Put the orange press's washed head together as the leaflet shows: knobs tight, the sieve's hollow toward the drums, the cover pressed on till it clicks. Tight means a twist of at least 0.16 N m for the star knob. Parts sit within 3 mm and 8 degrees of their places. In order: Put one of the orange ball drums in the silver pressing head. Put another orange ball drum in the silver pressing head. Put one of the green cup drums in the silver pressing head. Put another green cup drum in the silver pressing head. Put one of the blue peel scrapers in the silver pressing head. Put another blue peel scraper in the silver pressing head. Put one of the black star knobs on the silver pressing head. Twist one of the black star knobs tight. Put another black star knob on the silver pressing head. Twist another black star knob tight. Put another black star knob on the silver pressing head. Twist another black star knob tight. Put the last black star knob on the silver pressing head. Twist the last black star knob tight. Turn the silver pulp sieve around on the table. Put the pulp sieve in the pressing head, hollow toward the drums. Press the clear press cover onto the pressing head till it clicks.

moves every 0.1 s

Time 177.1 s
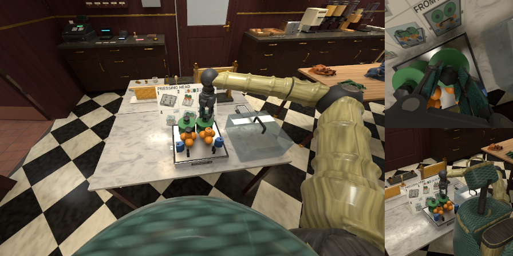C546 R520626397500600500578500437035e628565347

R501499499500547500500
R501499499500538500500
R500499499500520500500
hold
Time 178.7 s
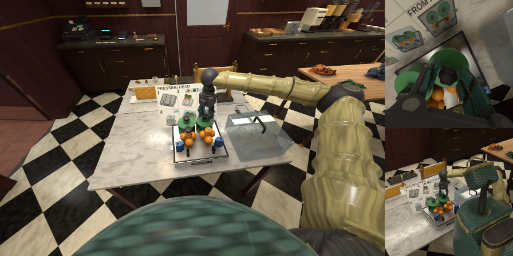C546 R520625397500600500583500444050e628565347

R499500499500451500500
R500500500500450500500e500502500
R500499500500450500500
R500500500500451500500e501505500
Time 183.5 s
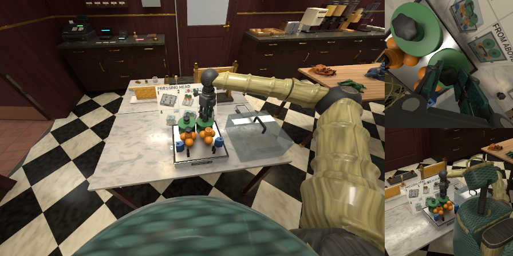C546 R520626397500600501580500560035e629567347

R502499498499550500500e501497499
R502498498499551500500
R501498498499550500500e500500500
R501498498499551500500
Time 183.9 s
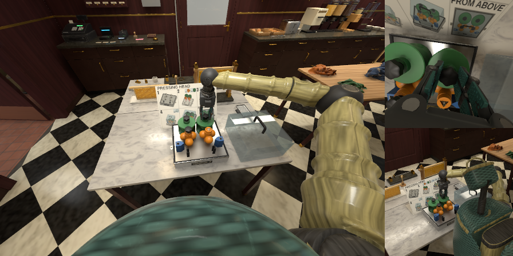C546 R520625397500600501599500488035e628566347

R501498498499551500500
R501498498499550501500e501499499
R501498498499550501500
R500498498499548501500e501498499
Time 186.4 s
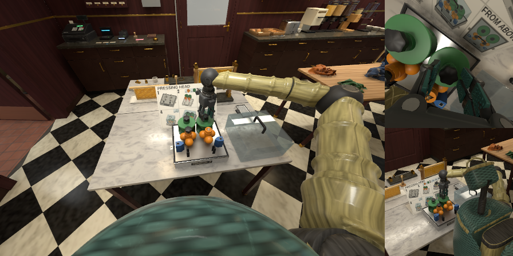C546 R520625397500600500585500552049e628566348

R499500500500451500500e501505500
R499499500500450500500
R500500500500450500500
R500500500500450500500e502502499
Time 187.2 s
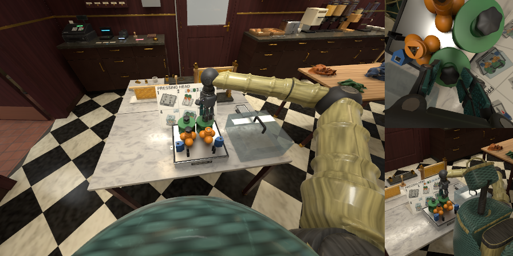C546 R520625397500600500451500587049e628567348

R500500500500450500500e500503500
R500499500500450500500
R499500499500450500500e501504500
R499499500500450500500
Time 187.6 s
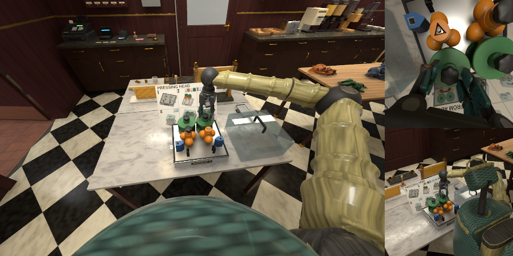C546 R520625397500600500404500529049e628568348

R499500500500450500500
R500500500500450500500e500501500
R500499500500450500500
R500500500500450500500e500502500
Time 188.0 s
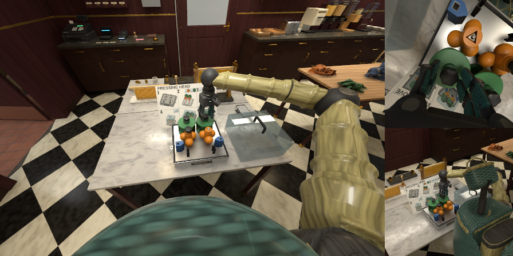C546 R520625397500600500411500454049e628568348

R499499500501459500500
R499500500500477500500
R499499499500490500460
R499500499500497500460
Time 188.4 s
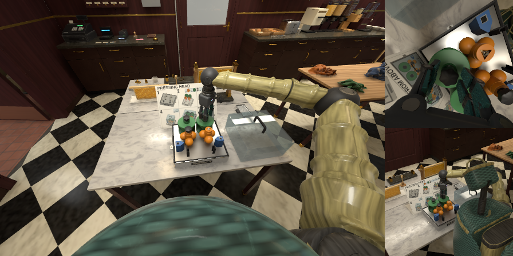C546 R520625397500600500437500422048e628568348

R500500500500500500460
R500500500500500500464
hold
hold
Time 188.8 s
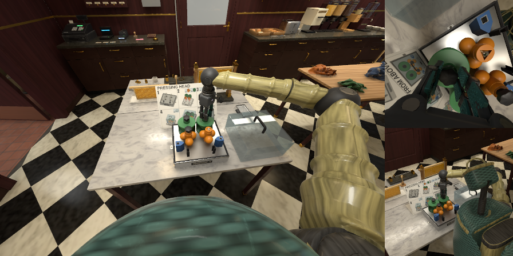C546 R520625397500600500437500422036e628568348

R500500500500508500500
R500500500500521500500e500501500
R500500500500533500500
R500500500500543500500e500500500
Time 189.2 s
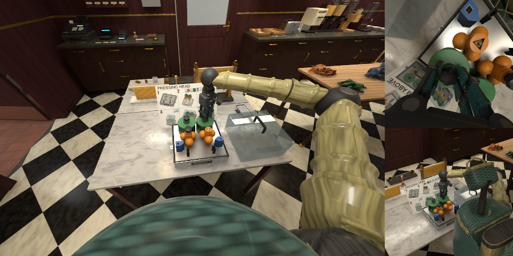C546 R520625397500600500413500451036e628568348

R501500500500549500500
R501500500500551500500e502501499
R501500501500551500500
R502500501500552500500
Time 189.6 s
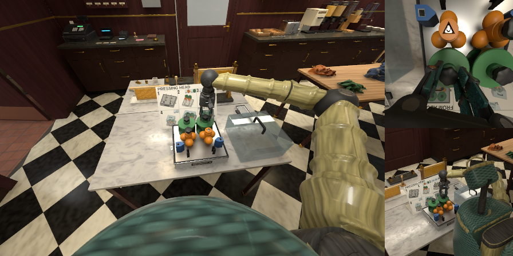C546 R520627397500600500403500526036e628570348

R502500501500551500500e501499499
R502500500500551500500
R502500500500551500500e501499499
R502500500500552500500
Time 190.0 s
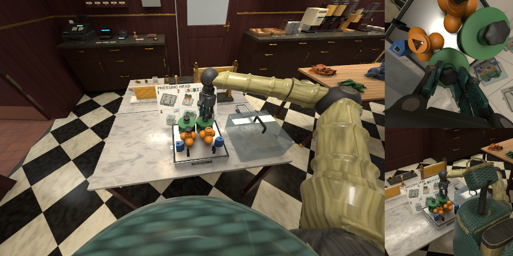C546 R520625397500600500450500586036e628567348

R503499500500551500500e501499499
R503499500500551500500
R503499500500551500500e502501499
R503499499499552499500
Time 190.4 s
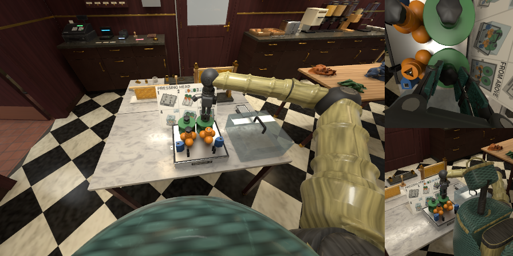C546 R520626397499600500525500597036e629568347

R503499499499552499500
R503499499499551499500e501497499
R502499499499551499500
R502499498499551500500e500501500
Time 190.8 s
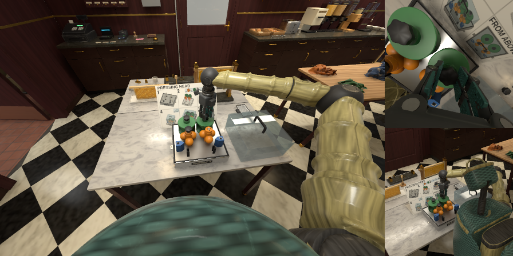C546 R520625397500600501586500551036e628566347

R502499498499551500500
R501499498499551500500
R501499498499551500500e500500500
R501499498499550500500
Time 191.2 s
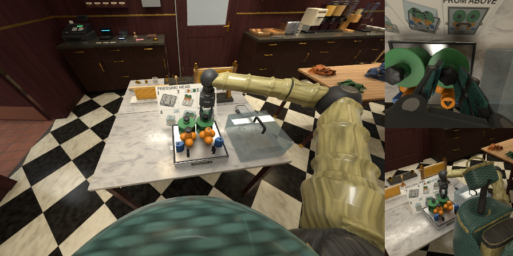C546 R520626397500600500597500477036e628567347

R501499498499547500500
R501499499500536500500
R501499500500518500500
hold
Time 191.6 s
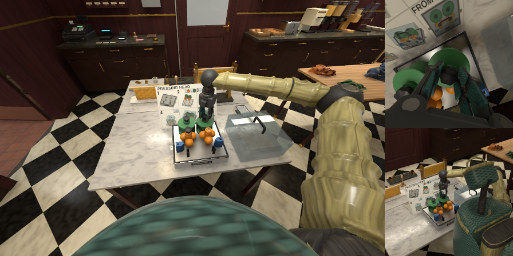C546 R520626397500600500581501442035e628565347

hold
R501499499500502500520
hold
hold
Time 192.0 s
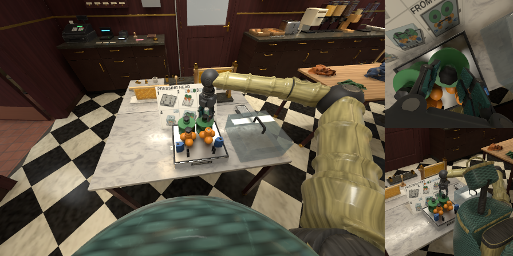C546 R520626397499600500580501441055e629565347

hold
R499498500
R499486500e499496500
R502474501500500499527e500491499
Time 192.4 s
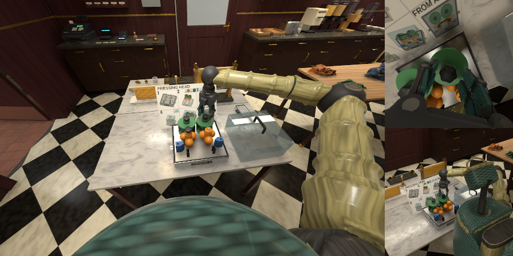C546 R520621397500600500580501440055e628564347

R515474506500496500500e508491493
R530481514500491500500e517496487
R542496519499488500500
R547509521499486500500
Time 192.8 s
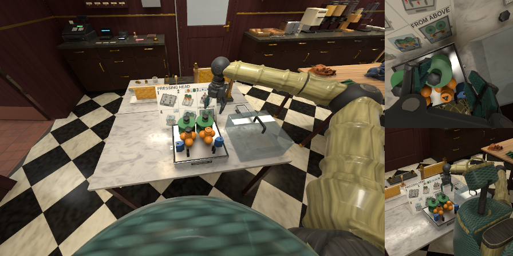C546 R534616404500600500588500452082e635562342

R548514522500486500500
R548513521501486500500e521510482
R548512521501486499500e519510483
R549513521501486499500e517509484
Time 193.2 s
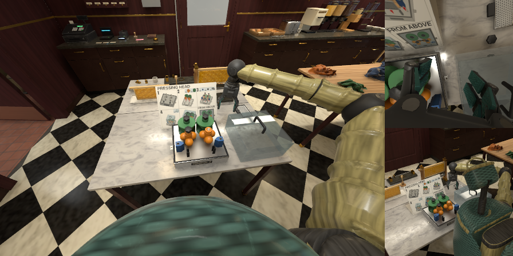C546 R556622413500600500596500473082e644566334

R549514521500486500500
R548513521500487500500
R548513522501487499500
R547513522501486499500
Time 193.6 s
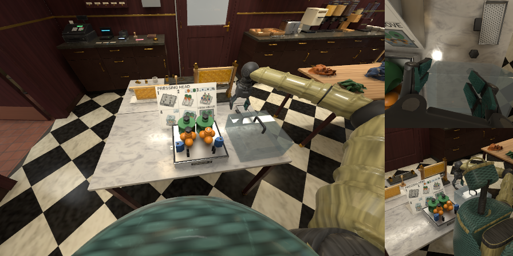C546 R578629423500600500600500493082e650569328

R547513521501486500500
R546515521501487500500e507509492
R540522518501488499500
R529530514500491499500
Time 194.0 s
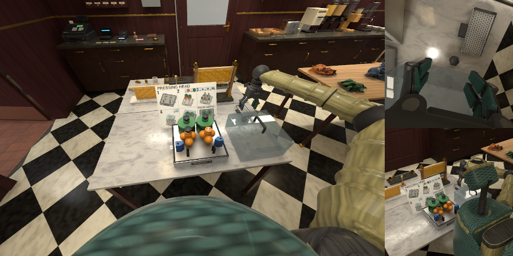C546 R597637431499600499599501513082e652571325

R515536508500495499500
R504538503501498499500
R500533500
R499525499
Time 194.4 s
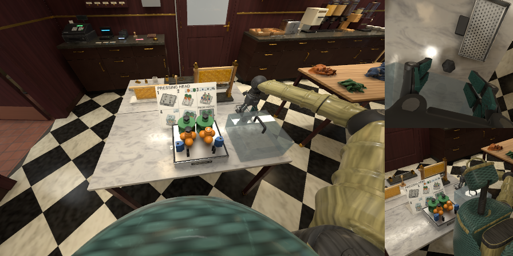C546 R600652432500600499599500516082e652576326

R498512500
hold
hold
hold
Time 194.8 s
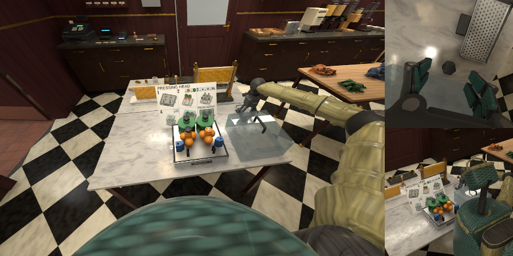C546 R600654433500600500599500516082e651577327

R499506501493500499477
R498513503485501498500e476508525
R497519504485501498500e473511528
R499521501488500498500e479511520
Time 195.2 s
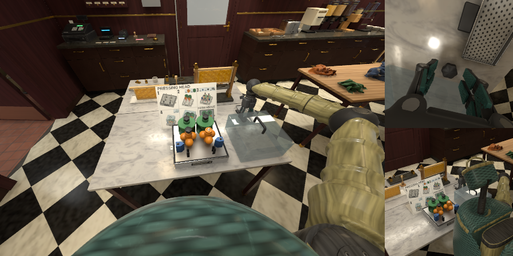C546 R600661433502598481599501515059e644580334

R501518498493500498500
R499513498498500499500
R498506499
hold
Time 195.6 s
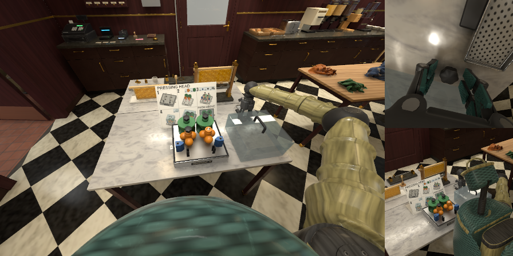C546 R600665433503597478599500515059e640582337

hold
R499500500500500500460
R499500500500500500460
R499499500500500500460
R500499499500500500460
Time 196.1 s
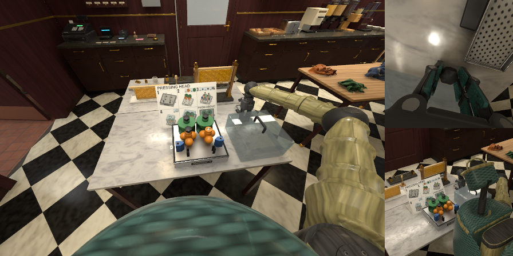C546 R600666433503597478599500515036e640582338

R500499499500500500490
R500499499500500500490
R500497500500500500490
R499485500
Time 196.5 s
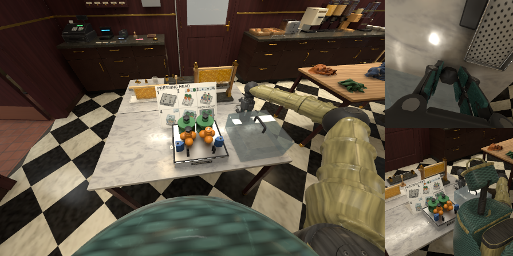C546 R600665433503597477599501515035e640582337

R498470500
R499455500
R499446500
R498443499500498500500
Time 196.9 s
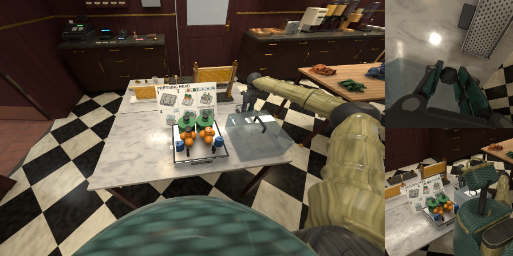C546 R600647433503598478599501515035e642575336

R496446496500494501500e505483495
R489458491500484504500
R481473486501473507500
R478486483502469508500
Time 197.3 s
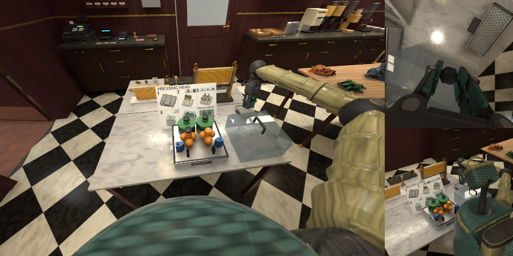C546 R595631430502598480592506539035e645570333

R478492483502468508500
R478496482502468508500
R477498482502468508500e506505494
R477498483503468507500
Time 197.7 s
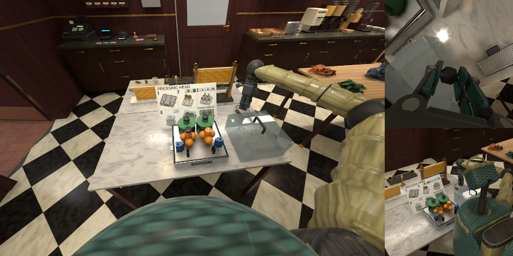C546 R585628422500599485561513578035e649570330

R478497483503468507500
R478496483503467507500
R477497482503467506500
R477498483504468506500
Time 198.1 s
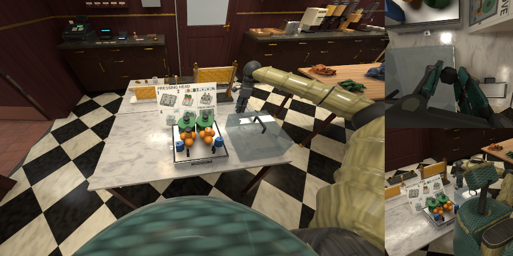C546 R575626414497599489514511598035e651570327

R478497483504468506500
R478497482504468505500
R478497483504468505500e502507498
R477497483504467504500
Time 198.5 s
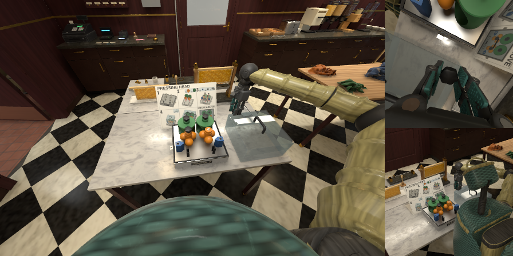C546 R565625407493600493465504593035e652571325

R478498483505468504500
R478497483506468504500
R478497482506467503500
R477497483506467503500e499503501
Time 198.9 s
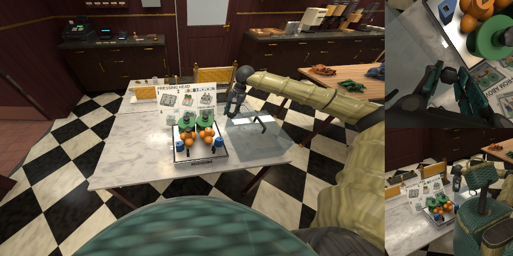C546 R556624399491600498424494564035e653571325

R477497483505468503500e498505502
R478498482506468502500
R478497482507467502500
R477496483507467501500
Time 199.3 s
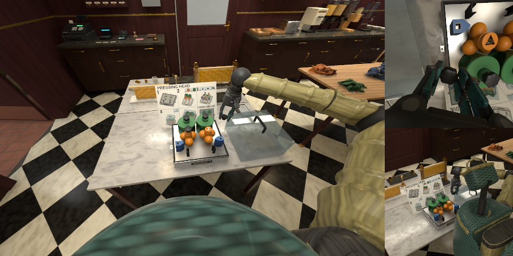C546 R546622392488599502403487519035e653571325

R478497483507468501500
R478498483507468501500
R478497483507468500500e495505506
R477497483507468500500
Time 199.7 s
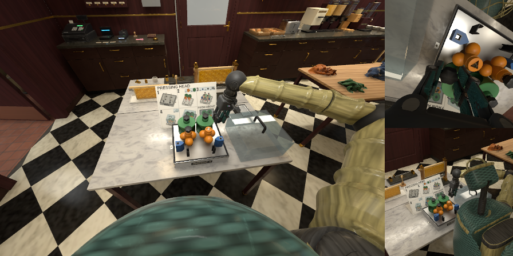C546 R536622385485599507406488468035e651572327

R477498483508468500500
R478498482508468499500
R479497483508469499500
R482497486507474499500e495503506
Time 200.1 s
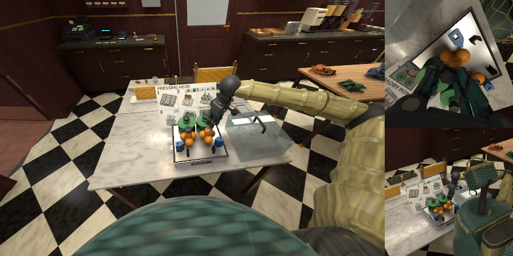C546 R526621377482598511432496427035e649572330

R486498490505480499500e495502505
R492499494503489500500e499500504
R498500498501497500500
hold
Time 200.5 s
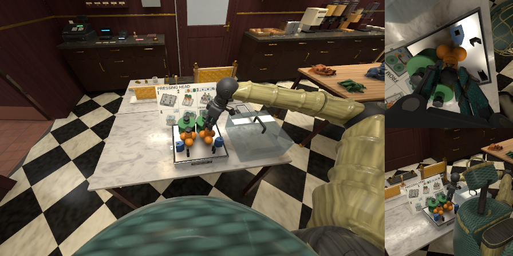C546 R523621374481597512447500415035e647572331

hold
R500504500
R501508500
R501508500
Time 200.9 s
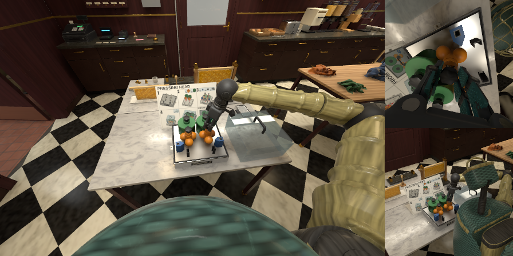C546 R523623374481597512447500415035e648573331

R500506500
R499505499
R500504500500501500500
R501503500500506500500
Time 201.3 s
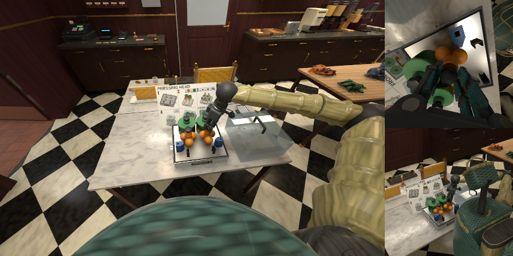C546 R523625374481597512447500415035e648574331

R501503500500514500500
R500503500499527500500e497501504
R500503500499539500500
R500503500500544500500e489500511
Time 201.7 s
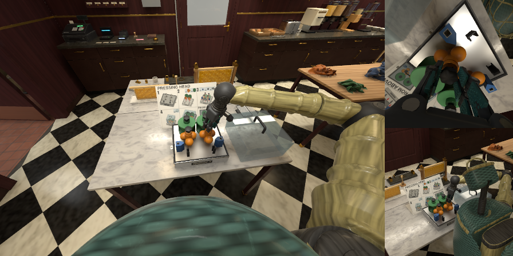C546 R523624374487597519419500442035e646572333

R500503500500544500500
R500503500499545500500e484501515
R500503500499546500500
R500503500500547500500e483502516
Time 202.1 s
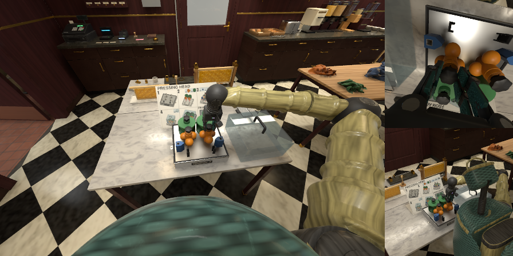C546 R523624374502597523400500506035e639572339

R500503501500548500500
R500503501500548500500
R500503501500549500500e483504514
R500503501500550500500
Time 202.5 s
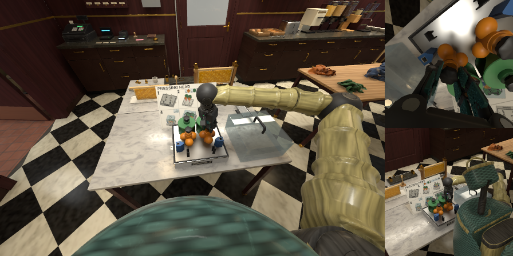C546 R522625374516597516430500571035e631573346

R500503501500551500500e487505510
R500502501500552500500
R500502501500553500500e493507505
R501502501500554500500
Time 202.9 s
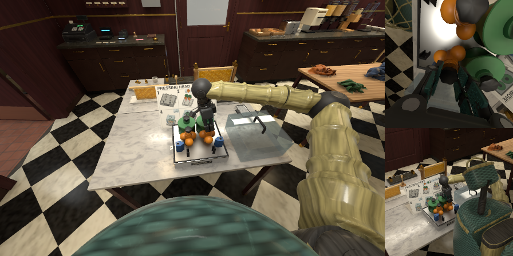C546 R522625375523597500501500600035e626574350

R501502501500554500500
R501502501500554500500e504505497
R501502501500555500500
R502502501500555500500e513505491
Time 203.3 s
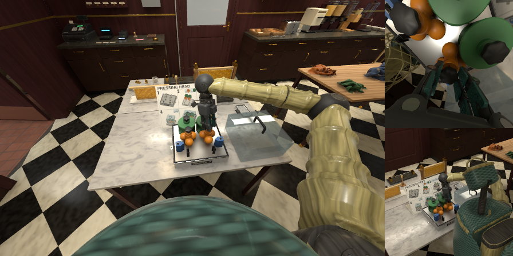C546 R522624375515597483575500567035e627575349

R502502501500555500500
R502502500500556499500e517504487
R502502500500556499500
R501502500500552499500e519500485
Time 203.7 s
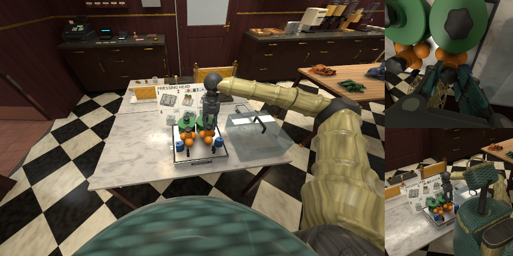C546 R523625375497597478599501489035e635576343

R501502500500546499500
R501502500500528500500
R501502500500511500500
hold
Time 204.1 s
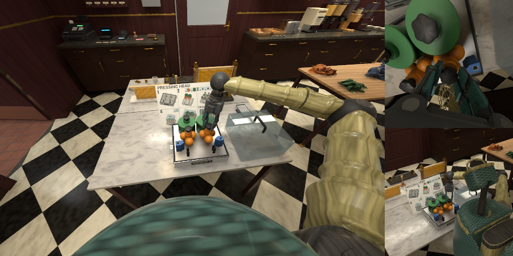C546 R523623375488597481585501447035e640574339

hold
R501502500500500499514
hold
hold
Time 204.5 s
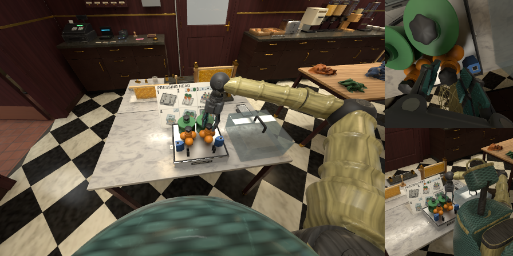C546 R523624375488598481585500447050e640574339

hold
R498499500500498500500
R498499500501483500500
R499499500501465500500e487498511
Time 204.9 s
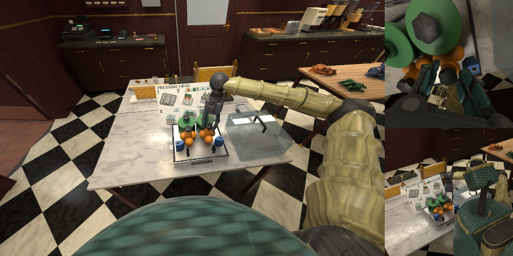C546 R523624375490598481590500457050e638574340

R498499500502453499500e484500514
R498499500503447499500
R498499499503444500500e486499512
R499499499503444501500
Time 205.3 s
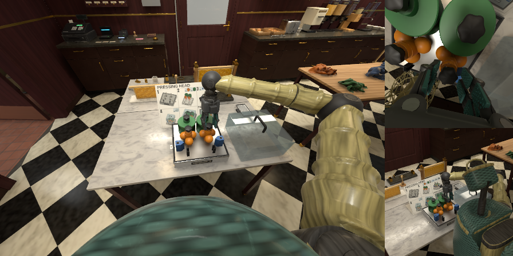C546 R523623375506598483594500533050e632573345

R499501499502445501500e493500506
R499500499502446502500
R499500499501447502500e499500501
R500499499501447502500
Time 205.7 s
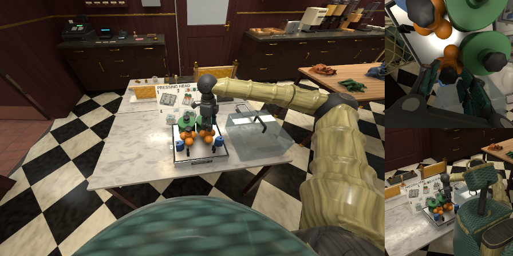C546 R522624375513599494539500592050e630573347

R500500499501448502500e505501497
R500500499500449503500
R500500499499450503500e509502494
R500499500499451502500
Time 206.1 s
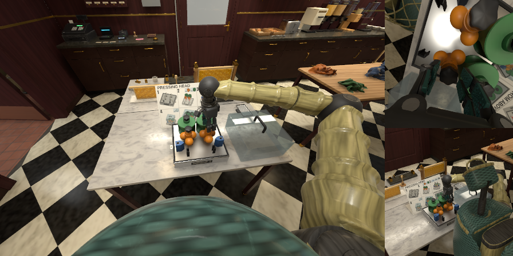C546 R522623375509599504462500593050e633573344

R500500499499451502500e509502494
R500500499498451502500
R500500500498452501500
R500499500498452501500
